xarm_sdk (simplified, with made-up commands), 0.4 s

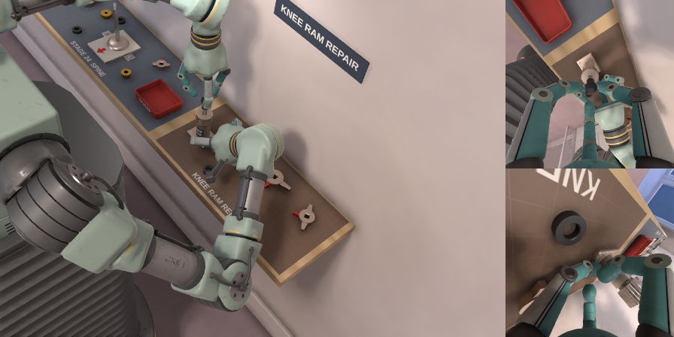R 480 -43 828, 9 68 -73, 8 73 68, 18, tips 0 12 139, 16 10 109, -16 9 109. L 476 -6 968, 4 -2 -100, 100 0 4, 34, tips 0 25 146, 22 -12 147, -22 -13 147. Base. Camera -84 -648 1814, 48 40 -79, 75 -65 12
right.set_servo_cartesian([480.0, -43.3, 828.0, 136.9, 0.4, 173.0])
right.set_gripper_position(105)
right.move_thumb(0.0, 12.4, 138.6)
right.move_index(16.5, 9.8, 108.5)
right.move_middle(-16.5, 9.1, 108.7)
left.set_servo_cartesian([475.8, -6.2, 967.9, 178.0, 1.2, 89.7])
left.set_gripper_position(202)
left.move_thumb(0.0, 24.8, 146.3)
left.move_index(21.5, -12.5, 146.7)
left.move_middle(-21.5, -12.7, 146.7)
base.move(0.0, 0.0, 0.0)

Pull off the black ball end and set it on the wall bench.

right.set_servo_cartesian([478.8, -43.0, 809.2, 138.0, -0.1, 173.1])
right.set_gripper_position(143)
right.move_thumb(0.0, -22.3, 155.0)
right.move_index(16.5, 9.9, 109.1)
right.move_middle(-16.6, 9.1, 108.7)
left.set_servo_cartesian([479.8, -5.5, 939.8, 180.3, 0.2, 89.7])
left.set_gripper_position(41)
left.move_thumb(0.0, 11.1, 142.6)
left.move_index(5.3, -2.7, 140.5)
left.move_middle(-5.3, -2.9, 140.5)
base.move(0.2, 0.1, 0.0)
